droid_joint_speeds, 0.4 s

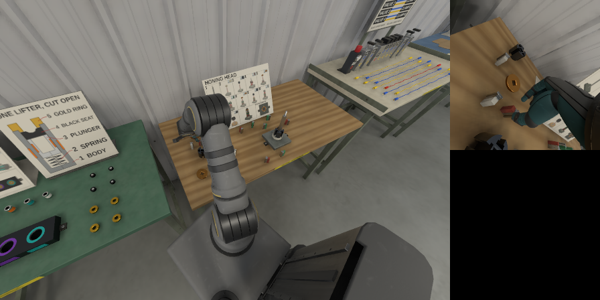R joints 29 38 12 104 -85 27 85, 510 -216 64, -15 -19 -97, 81 -58 -1, 16, tips 13 19 104, 13 60 106, 5 36 62. Torso joints 547. Base. Camera -8 105 731, 42 -43 -80, -72 -70 0

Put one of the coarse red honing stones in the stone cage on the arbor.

[0.00, 0.00, -0.01, 0.01, -0.01, -0.01, 0.01, 0.80, 0.000, 0.000, 0.000, 0.000, 0.000, 0.000, 0.000, 0.000, 0.000, 0.000, 0.000, 0.000, 0.000]
